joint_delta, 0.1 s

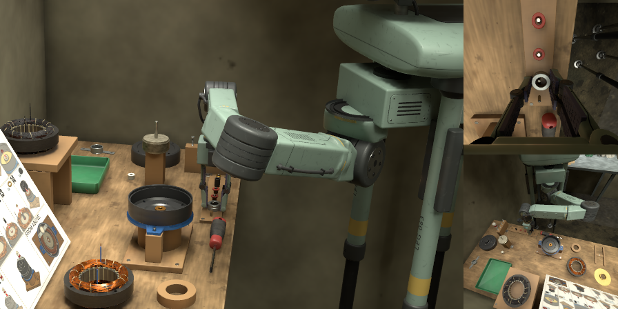R joints -34 105 79 140 72 85 6, 459 -190 31, 0 0 -100, -92 39 0, 30. Torso joints 598. Base. Camera 994 1333 768, -33 -87 -36, -94 33 6

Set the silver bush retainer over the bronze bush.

R499503492498492504502470 B500500500
